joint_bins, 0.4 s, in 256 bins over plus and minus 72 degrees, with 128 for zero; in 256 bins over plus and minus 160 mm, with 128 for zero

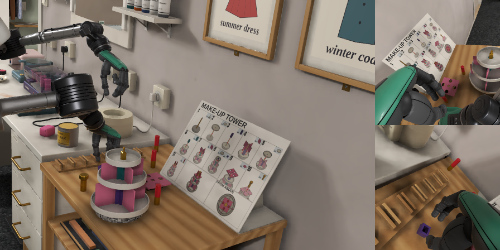R joints 113 -1 -115 84 -114 47 -109, 529 170 798, 0 0 -100, 86 50 0, 33, tips 15 23 125, 24 71 125, 7 71 125, -10 40 66, -21 39 59. L joints 114 60 -82 102 108 -66 15, 536 144 1031, -16 -25 -95, -83 56 -1, 13, tips 15 -33 124, 24 -61 125, 6 -61 125, -10 -41 66, -22 -39 60. Torso joints 169. Base. Camera 171 -1254 1432, 40 86 -32, 92 -38 11

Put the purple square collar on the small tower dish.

124 127 127 126 123 127 130 89 128 128 128 128 128 128 128 128 128 128 128 128 128 128 128 128 128 128 128 128 128 128 35 128 128 128 128 128 128 128 128 128 128 128 128 128 128 128 128 128 128 128
